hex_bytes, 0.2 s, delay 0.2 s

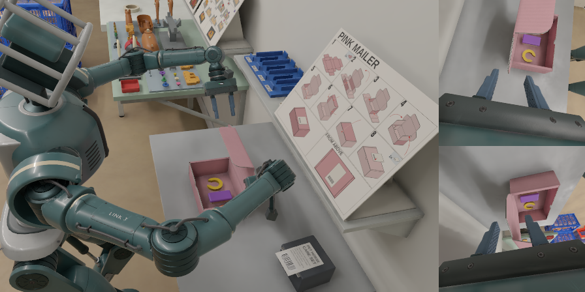R 159 766 744, -8 81 58, -97 8 -25, 48. L 66 764 1102, 21 81 -54, -96 9 -25, 48. Base. Camera 981, 4 64 77, 100 -6 0

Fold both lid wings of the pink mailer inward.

8037F68E57ED80081AFFF8007EF8EA7D47EE7E9FFF800800800
